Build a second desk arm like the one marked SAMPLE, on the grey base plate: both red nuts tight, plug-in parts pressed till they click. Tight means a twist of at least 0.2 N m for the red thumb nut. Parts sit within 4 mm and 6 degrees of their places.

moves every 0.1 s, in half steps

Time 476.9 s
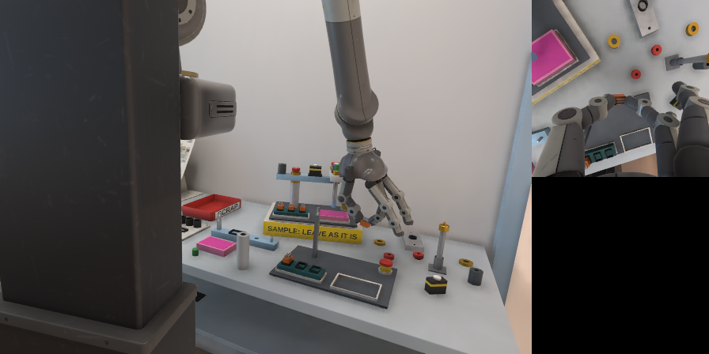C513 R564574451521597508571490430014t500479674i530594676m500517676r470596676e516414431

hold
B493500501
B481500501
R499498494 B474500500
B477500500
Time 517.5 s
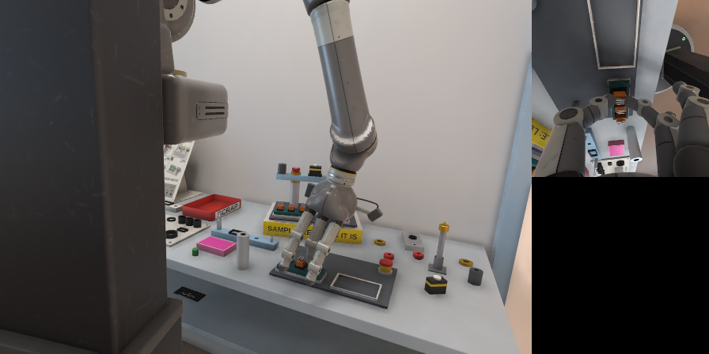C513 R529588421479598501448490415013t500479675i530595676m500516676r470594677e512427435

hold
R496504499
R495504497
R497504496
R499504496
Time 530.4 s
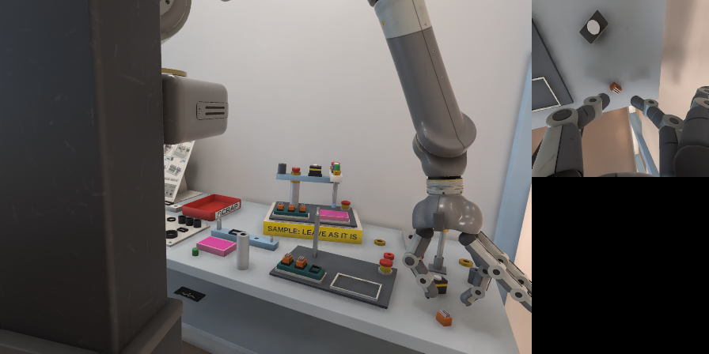C513 R584585386510598483577481439035t500470676i530623659m500528678r470622659e532431410

R502500498514568500500
R502500500514564500500
R499500496510552500500
R500500498508536501500
R500500500506522499500
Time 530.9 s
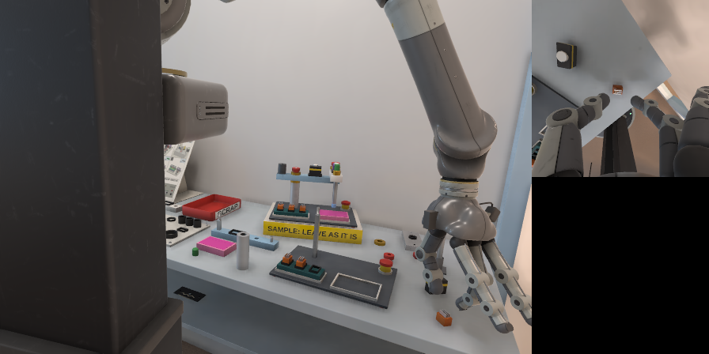C513 R584586386502600491526491404035t500470676i530623659m500528678r470622659e534432408

R500500500502510500500t500501500i500502498m500499500r500503497
Rt500504499i500499500m500494499r500500499
R500502500500500500500t500501500i500503497m500499500r500504496
Rr500503497
Ri500505496r500503497
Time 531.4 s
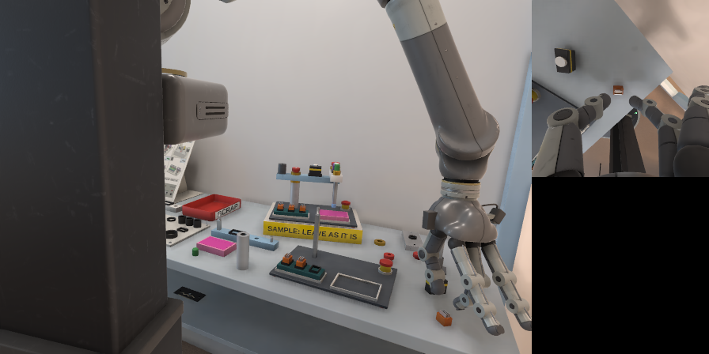C513 R584586386502600492522492403030t500471675i530620661m500525677r470620661e534432407

Ri500505496r500503497
Rr500503497
Ri500501499r500503497
Ri500501499r500503497
R500504500r500503497
R498520500502502500500
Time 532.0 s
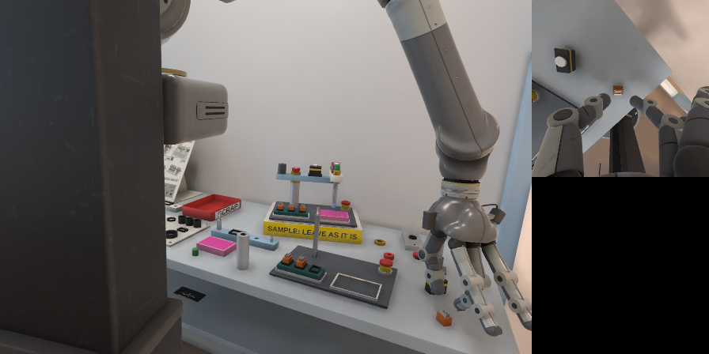C513 R584586386502600492522492403032t500471676i530623658m500527678r470616664e534433407

R498536498502504502500r500505496
R500542498r500506495
R500538502r500509492
R498526502t500504499i500500499m500494499r500506495
R500514500t500500501i500501498m500500501r500506495
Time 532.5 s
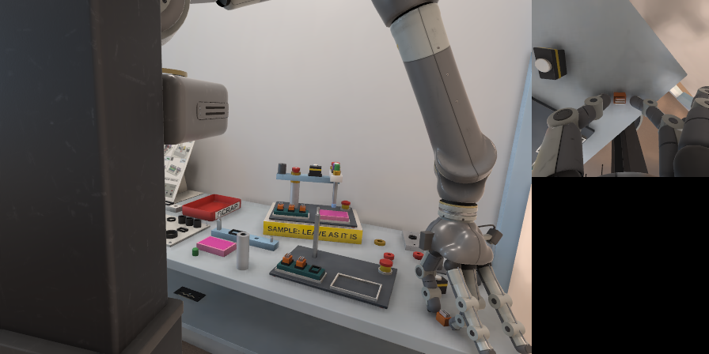C513 R584596386501600493520493402031t500471676i530623659m500526678r470620661e538440406

R502506498t500505499i500501499m500493498r500503497
Rt500510498i500499501m500487496r500497502
Rt500515495i500496503m500478492r500493506
Rt500520493i500493505m500474489r500493505
Ri500493505r500495504
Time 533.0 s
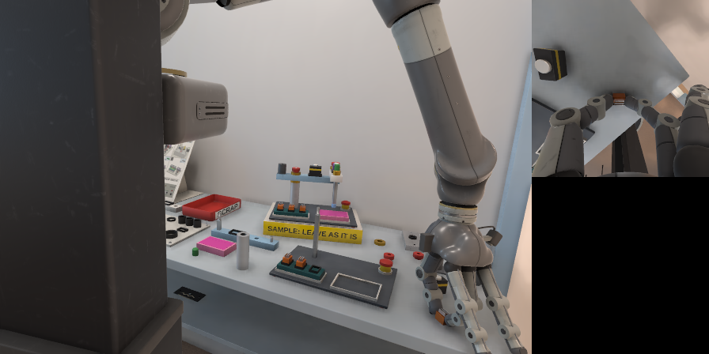C513 R584596386501600494520494402016t500477674i530614666m500516675r470615666e539441405

Rt500519493i500496503m500476489r500495503
R500496498r500493505
R500484498i500501499r500496503
R500462500
R500440500
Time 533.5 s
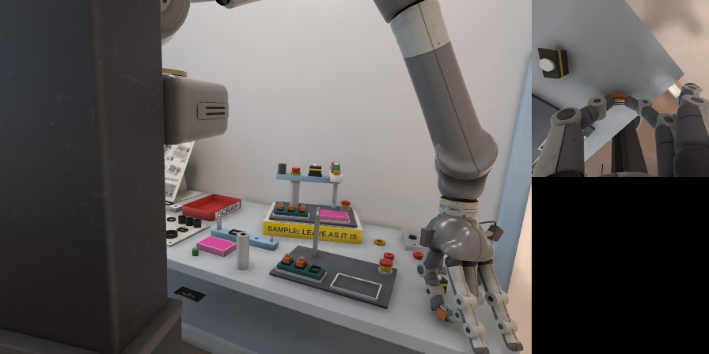C513 R584592386501600493520493402015t500478674i530606672m500517675r470607671e537437406

R498452500
R500480500
hold
hold
R480484512500510500500
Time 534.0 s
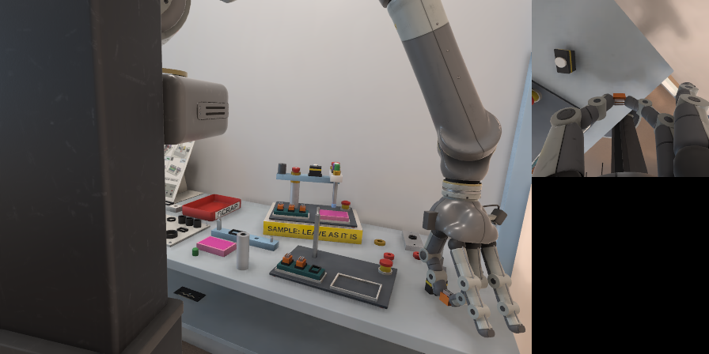C513 R584586386501600493520493402015t500478674i530604673m500517675r470608670e535433407

R456468526500520500500
R429468545500526498500
R405480557498532500500
R397488563498532500500
R395494563500530500500
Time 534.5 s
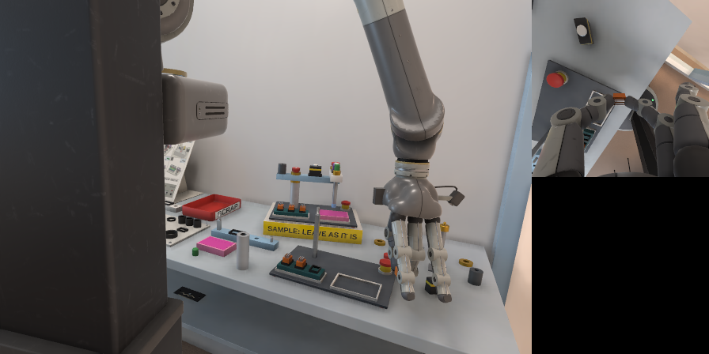C513 R563580398500600493494493400015t500478674i530604673m500517675r470608670e522422418

R393496563500530500500
R395498563500530502500
R395504563500532502500
R403512560500532500500
R426526543500526500500
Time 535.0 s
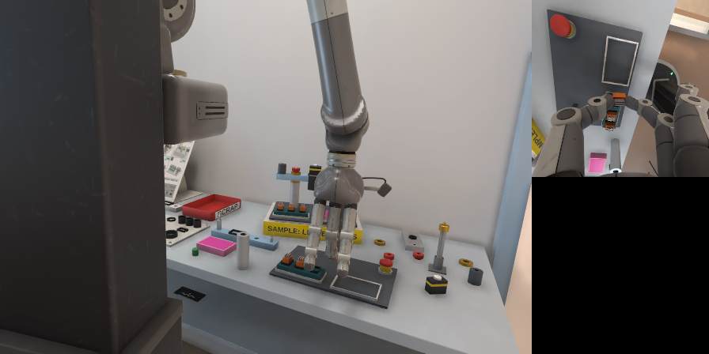C513 R534580416499600493464493407015t500478674i530604673m500517675r470608670e508417430

R456536526500520502500e512522510
R482532511500510502500e520522500
R497520505e517514495
R500508500e513506494
Re507500495
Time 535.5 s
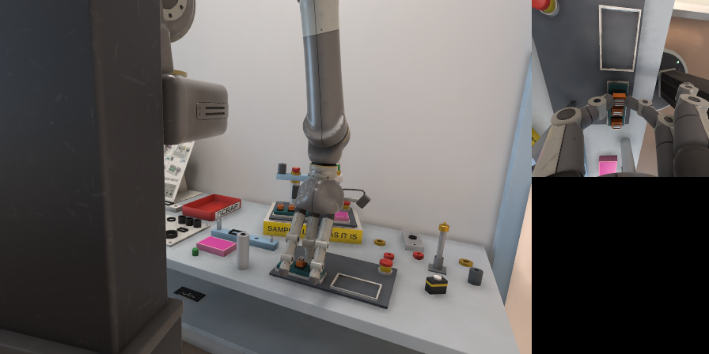C513 R528587420498600493456493411015t500478674i530604673m500517675r470608670e511421432

R500500500
hold
hold
hold
R502504500
R502508502500502500500
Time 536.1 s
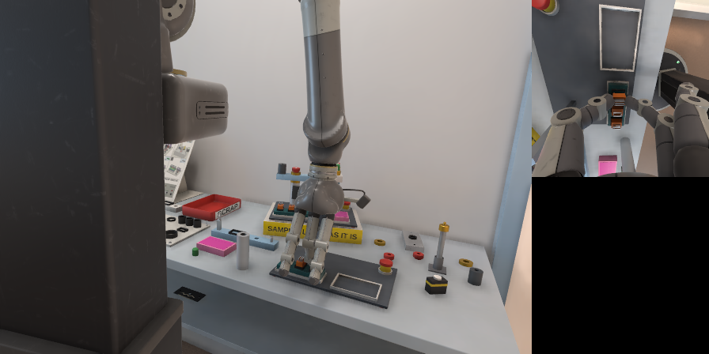C513 R528587420497600493456493411015t500478674i530604673m500517675r470608670e512421431

R500510502
R500510500
R500508500
R500506500
hold
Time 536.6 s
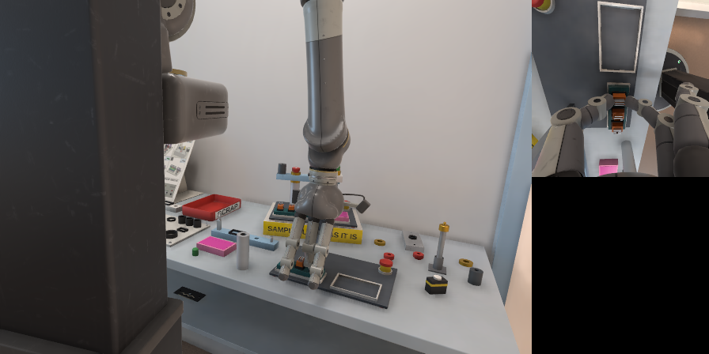C513 R528590420497600493455493411015t500478674i530604673m500517675r470608670e514424431

hold
hold
R500502500
R500508500
R500510500
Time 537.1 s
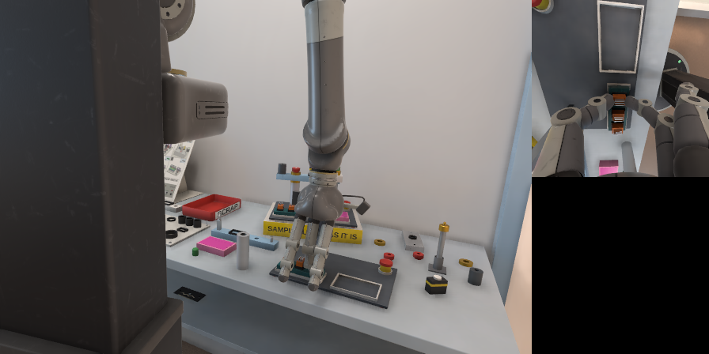C513 R528590420497600494455493411015t500478674i530604673m500517675r470608670e515424430

hold
hold
R500506500t500512496i500503498m500483493
R500504500t500503499i500501500m500496499
Rt500499500m500501500
R500502500t500497500m500502500
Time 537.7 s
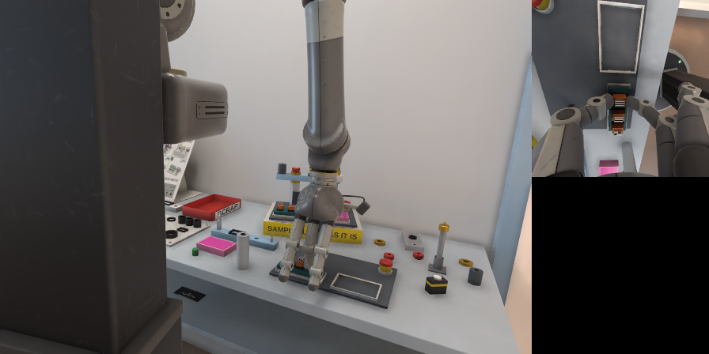C513 R528590420497600494455493411018t500477674i530603673m500519676r470608670e515424430

R500494500t500496500i500501500m500503500
R500480500i500498501
R500458500i500502499m500503500r500502499
R496440503500498500500t500498501i500509494m500504501r500508494
R486420513500492500500t500498501m500505502
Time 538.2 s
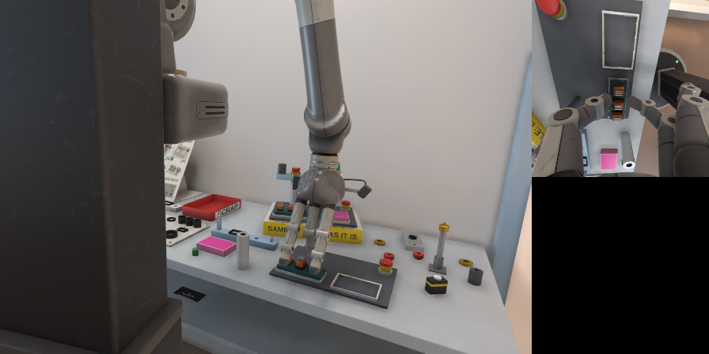C513 R528579420498600494456493410027t500473675i530608671m500523676r470612667e506417433

R474414527500486500500t500498501i500516488r500509493
R452444551498478500500t500498501i500509493m500503501r500509492
R433488571498470500500r500508493
R428526576498468500500i500505496r500506495
R437548568498472500500i500505496
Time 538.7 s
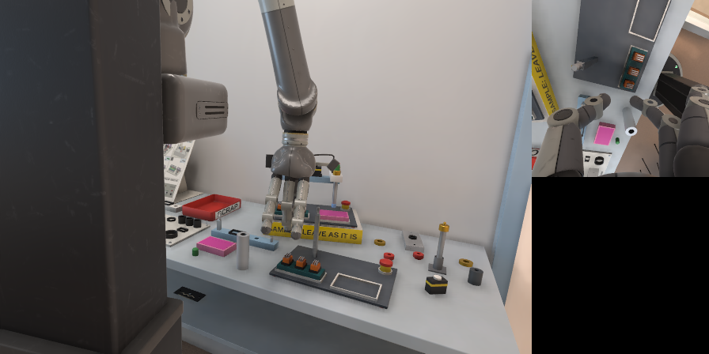C513 R513573437499600493479493402032t500471676i530617663m500527678r470624657e483409441

R459554546500480500500i500505496m500501500r500501499
R479550522502488500500i500505495
R493530505i500505496
R500508500r500501499
R500500500
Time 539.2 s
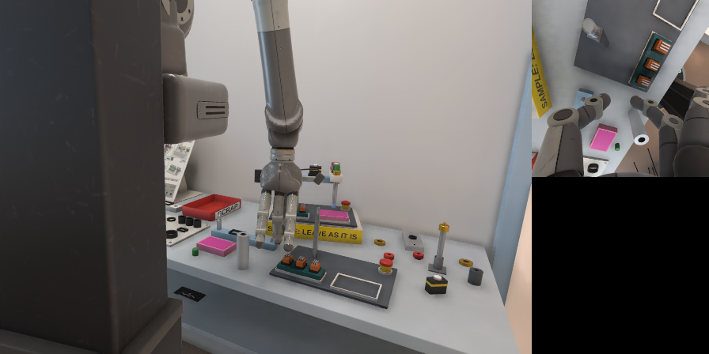C513 R508582441500600493487493401033t500471676i530622660m500527678r470624657e486417446

Ri500504496
B499500500
B490500500
Ri500504496 B475500500
B463500500
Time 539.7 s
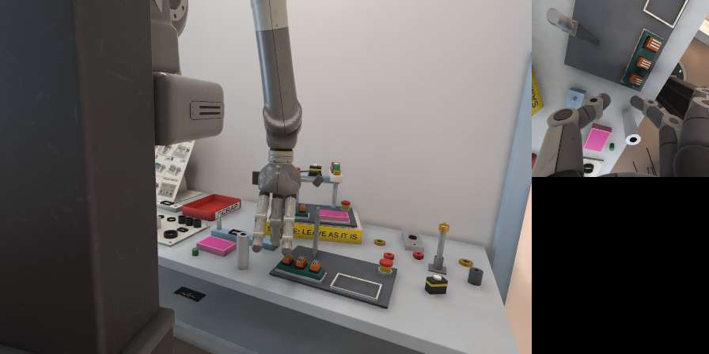C513 R507583437500600493487493401033t500471676i530621660m500527678r470624657e485417440

B459500499
B464500499
B478500500
hold
hold
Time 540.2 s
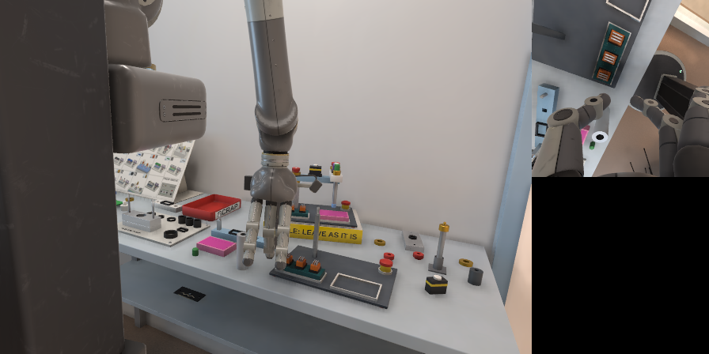C513 R504582422500600493487494401033t500471676i530621660m500527678r470624657e482417425

hold
hold
hold
hold
hold
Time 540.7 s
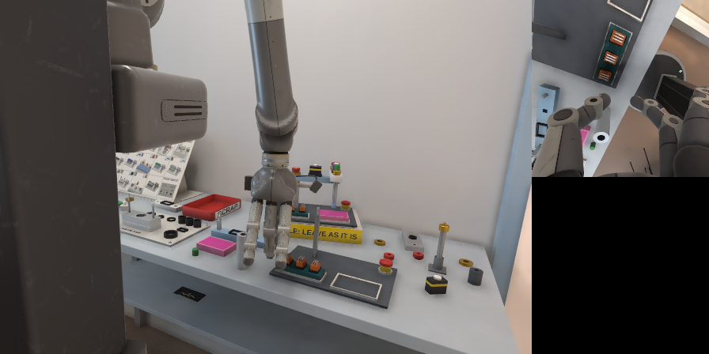C513 R504582422500600493487493401033t500471676i530621660m500527678r470624657e482417426

hold
R496470501t500496500m500504500
R489442508500498500500t500493500m500506500
R458438526500494500500t500494500
R430452541500490502500
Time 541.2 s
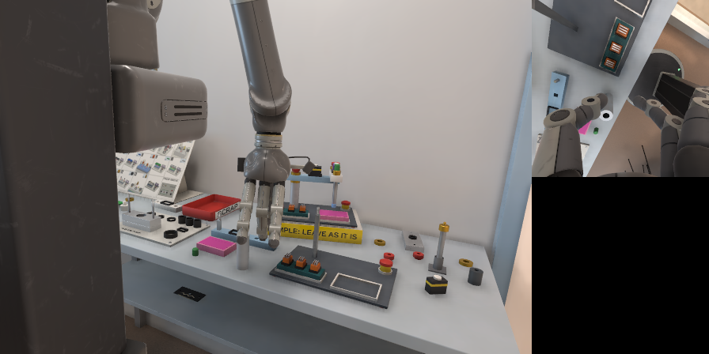C513 R497571425500600494490494401044t500465676i530621660m500533678r470625657e469409425

R430480543500488502500
R443506534500490500500
R467516520500494500500
R489512508
R498506500
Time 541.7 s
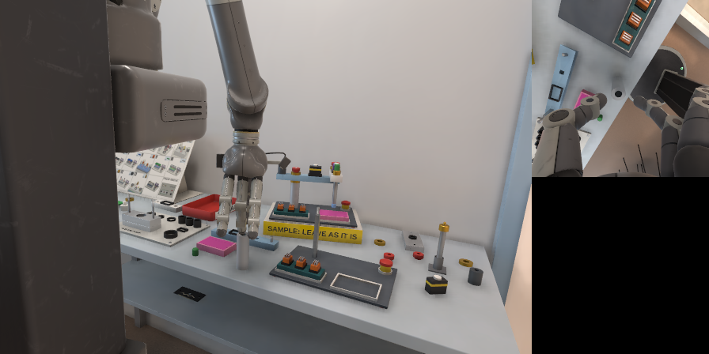C513 R487572432500600494496494400045t500465676i530621660m500533678r470625657e458409427

hold
R500502500
hold
hold
hold
R500518500
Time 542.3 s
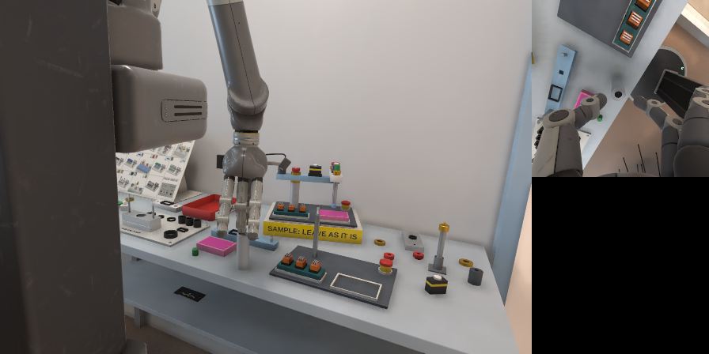C513 R487573432500600494496494400045t500465676i530621660m500533678r470625657e458409427

R500536502
R502538502
R500534500t500504500i500503497m500496500
R500526500t500505500
R500516500m500496500
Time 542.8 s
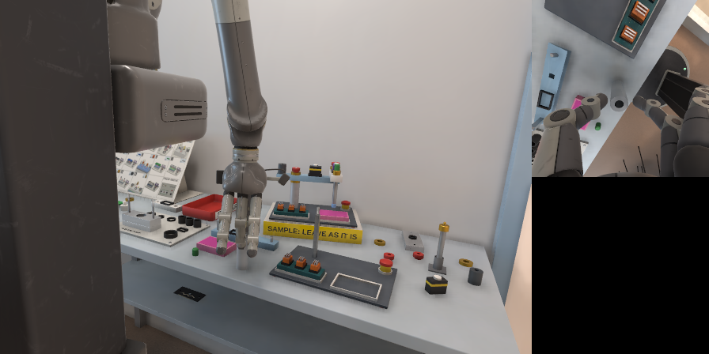C513 R487582432500600494496494400040t500467676i530621661m500531678r470625657e466416431

R500508500t500504499i500503497m500494499r500498501
R500502500t500501500i500504496m500499500r500501500
Rt500504499i500503497m500495499r500499501
Rt500503501i500505496m500498501r500501499
Rt500504501m500497501
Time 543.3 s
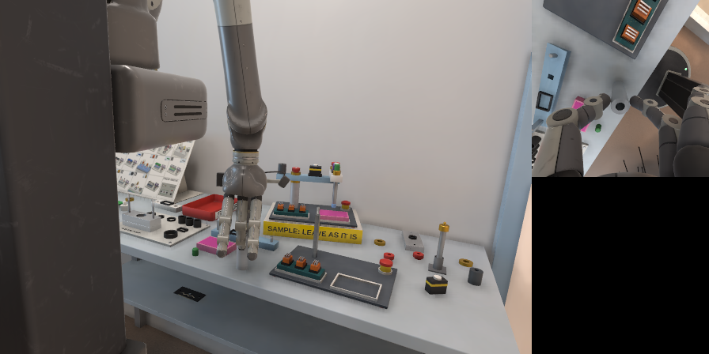C513 R487583432500600494496494400031t500471675i530620662m500526677r470624657e468417431

Rt500504501m500497501
Rt500505500m500495500
Rt500506500m500495500r500501500
Rt500504498m500495498
Rt500511495i500499501m500483493r500496504
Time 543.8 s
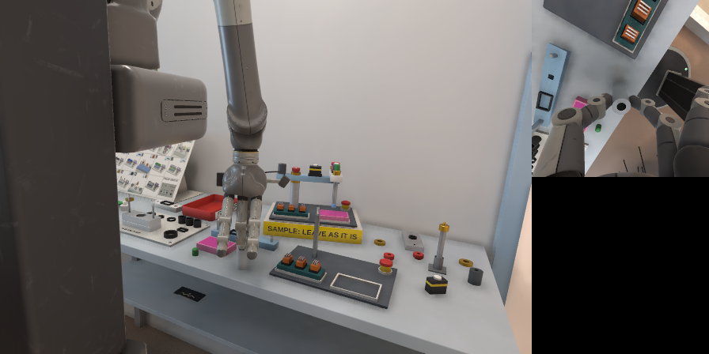C513 R487583432500600494496494400025t500475677i530623659m500523679r470625656e468417431

Rt500518492i500495504m500471487r500493506
R500498500t500521492i500491507m500468486r500493506
R500492500t500520492i500491507m500469486r500492506
R500480500i500492506r500492506
R500458500i500492505r500492506
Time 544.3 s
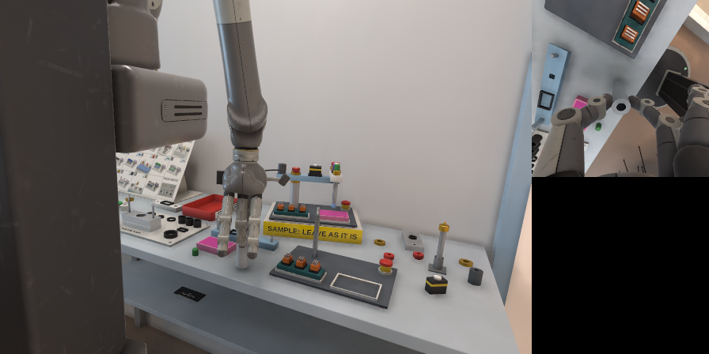C513 R487581432500600494496494400022t500476675i530613667m500521677r470615665e466415430

R500442500i500492505r500492505
R500460498i500493504r500492505
R500488500i500492504r500492505
Rr500492505
R500500500i500494503r500493504
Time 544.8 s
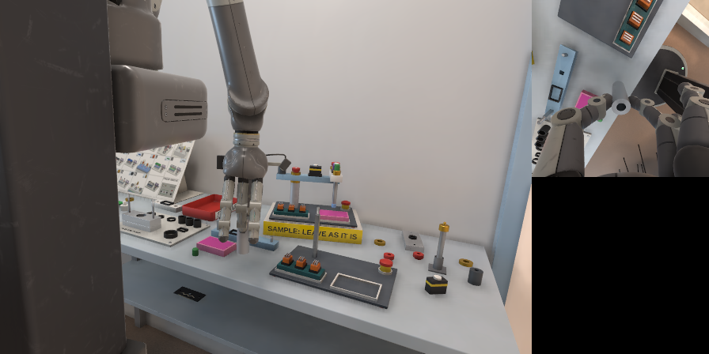C513 R487573432500600494496494400022t500476675i530602673m500521677r470604672e458410427

R500496500500498500500i500494503r500496502
R509480503500484500500
R521464506500470500500r500498500
R539452511500452500500
R556446517498438500500i500499500r500497501
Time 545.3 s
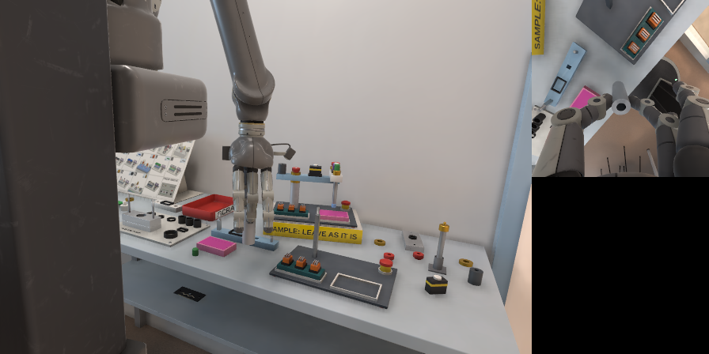C513 R492566433501600494519494402022t500476675i530595676m500521677r470597675e457405423

R571442520498432500500
R577440521500432500500
R581440522500432500500
R581440522498432498500
R579444523498434498500
